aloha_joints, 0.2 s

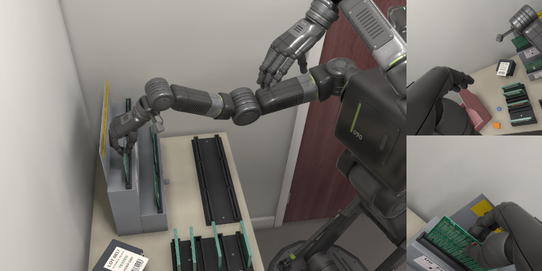R joints 76 12 -14 46 6 -80 9, 717 -312 1141, 5 -11 -99, 98 -20 7, 0, tips 15 41 124, 23 53 125, 6 51 125, -10 43 56, -22 41 51. L joints 138 1 -75 70 -84 108 -108, 364 -72 1452, 0 0 -100, -100 0 0, 96, tips 15 12 123, 21 -106 124, 4 -106 125, -13 -107 122, -28 -104 102. Torso joints 377. Base. Camera 862 552 1960, -32 -67 -67, -91 42 0
[2.414, 0.022, -1.311, 1.229, -1.469, 1.883, -1.893, 1.00, 0.015, 0.012, 0.123, 0.021, -0.106, 0.124, 0.004, -0.106, 0.125, -0.013, -0.107, 0.122, -0.028, -0.104, 0.102, 1.323, 0.206, -0.246, 0.798, 0.104, -1.398, 0.159, 0.00, 0.015, 0.041, 0.124, 0.023, 0.053, 0.125, 0.006, 0.051, 0.125, -0.010, 0.043, 0.056, -0.022, 0.041, 0.051, 0.377, 0.000, 0.000, 0.000]

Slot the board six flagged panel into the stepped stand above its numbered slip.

[2.414, 0.023, -1.311, 1.230, -1.469, 1.883, -1.893, 1.00, 0.015, 0.012, 0.123, 0.021, -0.106, 0.124, 0.004, -0.106, 0.125, -0.013, -0.107, 0.122, -0.028, -0.104, 0.102, 1.304, 0.208, -0.244, 0.809, 0.105, -1.391, 0.161, 0.00, 0.015, 0.057, 0.117, 0.022, 0.047, 0.123, 0.005, 0.043, 0.121, -0.010, 0.042, 0.056, -0.021, 0.041, 0.052, 0.377, 0.000, 0.000, 0.000]
